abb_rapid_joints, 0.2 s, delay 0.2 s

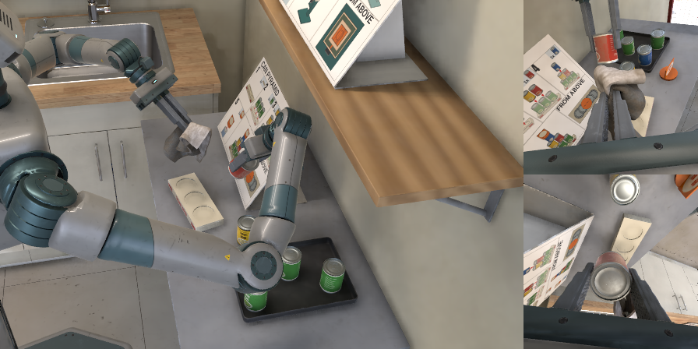R joints 61 26 -45 95 -89 96 147, 604 -44 225, -15 57 -81, -99 -10 11, 57. L joints 52 58 -49 138 -111 58 5, 520 120 257, 41 -68 -61, -90 -42 -14, 9. Torso joints 776. Base. Camera 7 -1086 1225, 40 64 -65, 87 -49 6
T_ROB_R: MoveAbsJ [61.1,25.9,-45.1,95.0,-88.9,96.0,146.7], vmax, fine, tool0;
T_ROB_R: g_MoveTo 57.4;
T_ROB_L: MoveAbsJ [51.5,57.8,-49.4,138.3,-111.3,57.5,4.9], vmax, fine, tool0;
T_ROB_L: g_MoveTo 8.7;
Set_torso [776.1];
Set_base [0.0,0.0,0.0];

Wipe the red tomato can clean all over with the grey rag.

T_ROB_R: MoveAbsJ [60.3,25.3,-44.4,95.6,-87.7,94.8,152.9], vmax, fine, tool0;
T_ROB_R: g_MoveTo 47.2;
T_ROB_L: g_MoveTo 6.0;
Set_base [0.0,0.1,0.0];
